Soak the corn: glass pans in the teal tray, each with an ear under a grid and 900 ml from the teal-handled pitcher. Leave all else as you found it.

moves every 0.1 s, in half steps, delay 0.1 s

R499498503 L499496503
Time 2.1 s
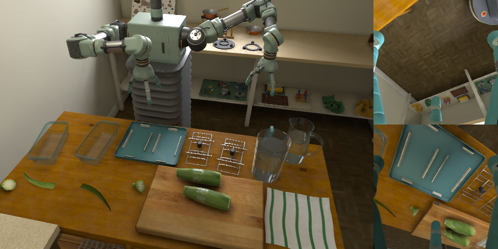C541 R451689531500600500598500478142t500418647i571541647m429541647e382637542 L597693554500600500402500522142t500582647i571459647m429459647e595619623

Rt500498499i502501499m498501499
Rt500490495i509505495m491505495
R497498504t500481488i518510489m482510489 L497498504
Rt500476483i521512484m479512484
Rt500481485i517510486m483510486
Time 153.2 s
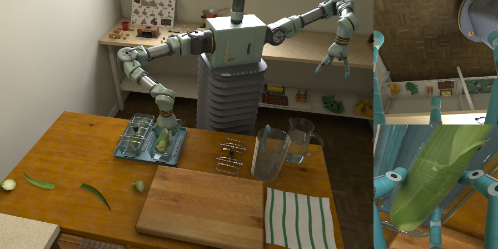C541 R476739506500600500598500480072t500449646i535520646m464520646e430659555 L684683570500600500403500477142t500582647i571459647m429459647e701623638

R501508502t500519498i486492497m514493497
R499508503
R499510503
R499510503
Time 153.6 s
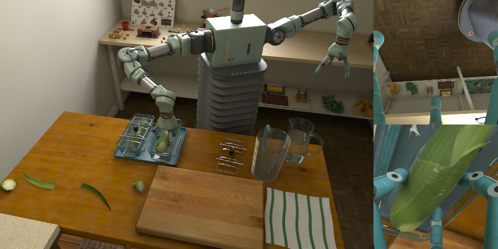C541 R477742506500600500598500480068t500451647i532523646m469521646e431658554 L684683570500600500403500477142t500582647i571459647m429459647e701623638

R499510503t500513498i494492498m504494499
R499508503t500511499i497493499m501495500
R499506503t500509499i499494499m499496500
Rt500508499i500495500m498497500
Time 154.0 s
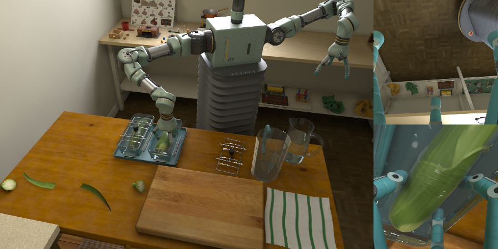C541 R476744506500600500598500480068t500452647i532524646m470522646e431659553 L684683570500600500403500477142t500582647i571459647m429459647e701623638

Rt500507499i501495500m497497500
Ri501496500m497498500
Rt500507500
R501498502i500496500
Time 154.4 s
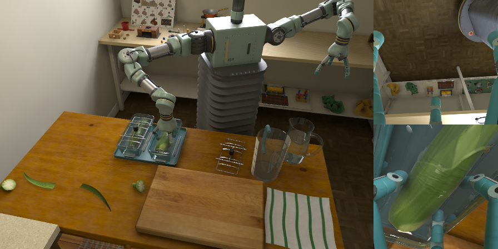C541 R476744506500600500598500480069t500451647i533524646m468522646e431659553 L684683570500600500403500477142t500582647i571459647m429459647e701623638

Rt500505500i502497500m496498500
Rt500502500i506500501m493500501
Rt500500499i508501501m491502501
Ri508501500m491501500
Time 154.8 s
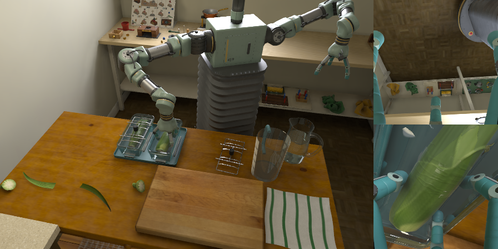C541 R476744506500600500598500480072t500451647i534524646m465523646e431659553 L684683570500600500403500477142t500582647i571459647m429459647e701623638

Ri507500500m493501500
Ri506499499m495500500
hold
R499496503t500500501
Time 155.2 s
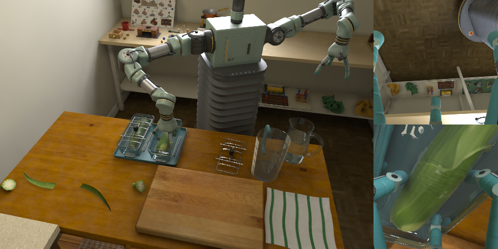C541 R477744506500600500598500480083t500451646i543525647m457525647e431659553 L684683570500600500403500477142t500582647i571459647m429459647e701623638

R499486503
R499474503t500501500i499500500m500500499
R499464503t500505499i493497500m506497499
R500462500t500509499i488495499m511494499
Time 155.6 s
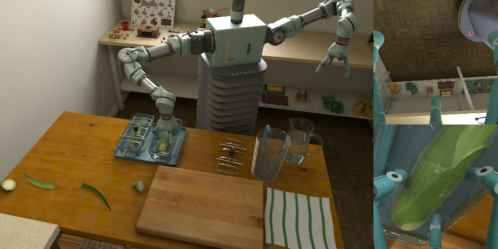C541 R476743506500600500598500480085t500450647i545525646m455525647e431659554 L684683570500600500403500477142t500582647i571459647m429459647e701623638

R500460500t500510499i487493499m512493499
R501462502t500496501i503502501m498502501
R499462503t500493501i507504501
R499462503
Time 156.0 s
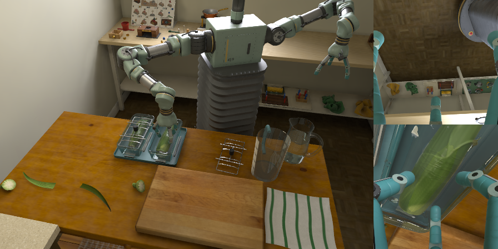C541 R476736506500600500598500480065t500458646i535520646m465520646e430657555 L684683570500600500403500477142t500582647i571459647m429459647e701623638

R499464503
R499466503
R501478502
R500488500
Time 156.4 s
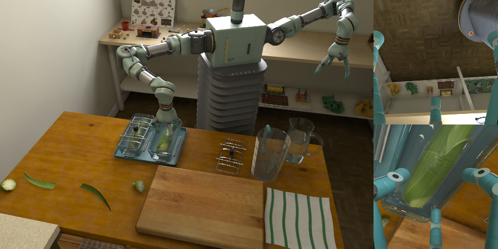C541 R476730506500600500598500480081t500451647i542524647m458524647e429656557 L684683570500600500403500477142t500582647i571459647m429459647e701623638

hold
hold
Rm499500500
hold
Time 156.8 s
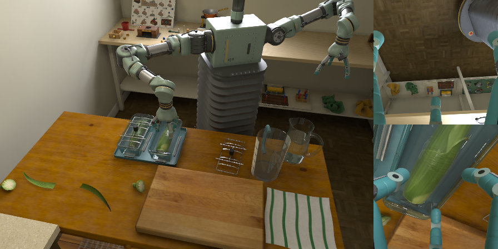C541 R476728506500600500598500480081t500451647i542524647m458524647e429656557 L684683570500600500403500477142t500582647i571459647m429459647e701623638

hold
hold
hold
R524498499500496500500t500508500i493496500m507496500
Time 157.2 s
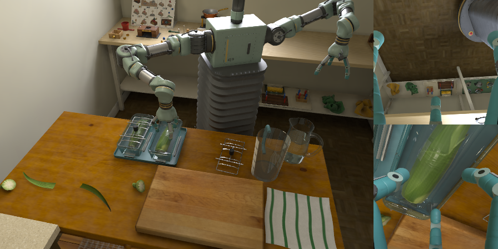C541 R476728506500600500598500480081t500451647i542524647m458524647e429656557 L684683570500600500403500477142t500582647i571459647m429459647e701623638

R551498495500492500500t500512500i490494500m510494500
R583498488500488500500t500512500i490494500m511494500
R606500484500486500500t500512500i490494500m511494500e556488410
R620500482500482500500t500505499i494497499m506497499e571486399
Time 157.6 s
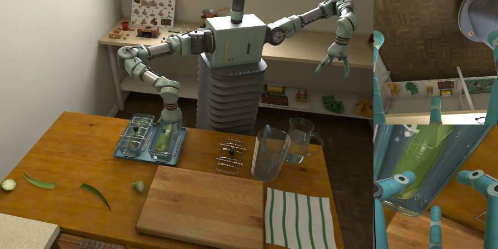C541 R484729505500600500599500484062t500462647i534519647m466519647e433655550 L684683570500600500403500477142t500582647i571459647m429459647e701623638

R625500482500482500500t500514496i483490495m517490494e578484400
R625502482499482498500t500503499i498499499m503498499
R625502482499482498500t500510497i489494496m512493496
R625500482499482498500t500496502i505503503m495503503
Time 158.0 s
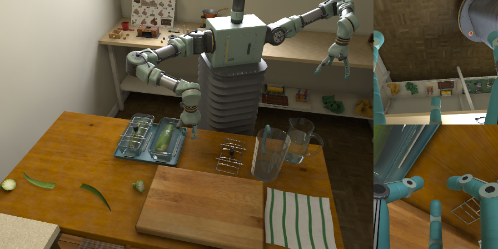C541 R507729501499600500600501495034t500474645i522512644m479512644e446653532 L684683570500600501403500477142t500582647i571459647m429459647e701623638

R625500482500482500500
R625500482500482500500t500494502
R625502482499482498500
R623506483499482498500
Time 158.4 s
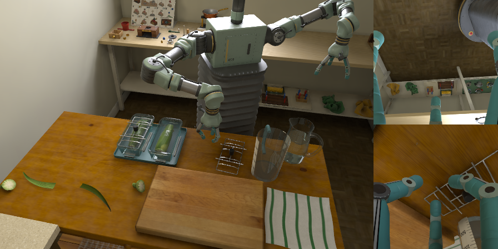C541 R530730497499600500600501507042t500471646i526515647m475514647e466652517 L684683570500600500403500477142t500582647i571459647m429459647e701623638

R613510485499482498500
R585520487499484498500
R552530493499488498500
R521526497
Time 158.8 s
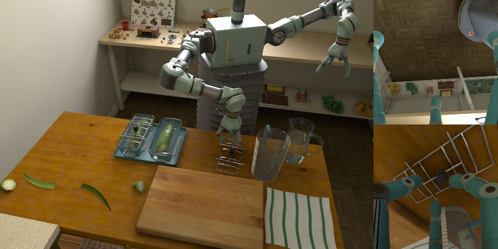C541 R552732494500600500598500518044t500470646i526515647m474515647e485654508 L685683570500600500403500477142t500582647i571459647m429459647e701623639

hold
hold
hold
hold
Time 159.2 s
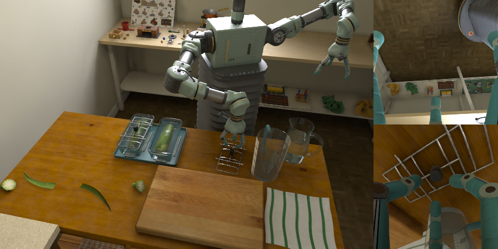C541 R554736493500600500598500521044t500470646i526515647m474515647e488657507 L684683570500600500403500477142t500582647i571459647m429459647e701623639

hold
hold
hold
R496498500
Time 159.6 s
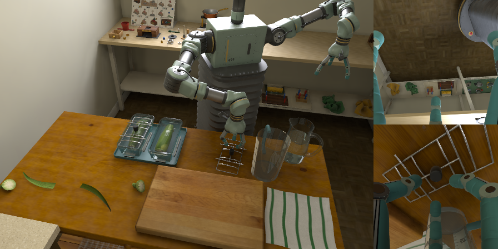C541 R555736493500600500598500521044t500470646i526515647m474515647e488657507 L685683570500600500403500477142t500582647i571459647m429459647e701623639

hold
hold
hold
R499518503
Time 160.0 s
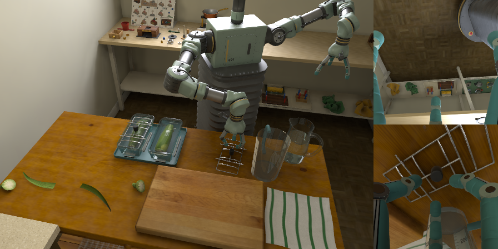C541 R554736493500600500598500521044t500470646i526515647m474515647e488657507 L685683570500600500403500477142t500582647i571459647m429459647e701623639

R499542503500498500500
R499560503
R498562501
R499552503
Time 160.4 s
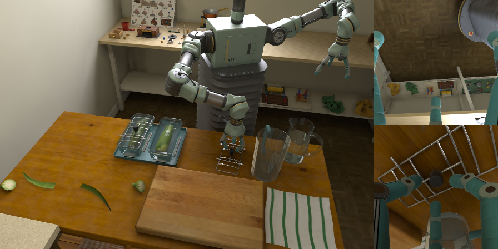C541 R554742493500600500598500521044t500470646i526515647m474515647e489661507 L685683570500600500403500477142t500582647i571459647m429459647e701623639

R499538503
R499520503
hold
hold
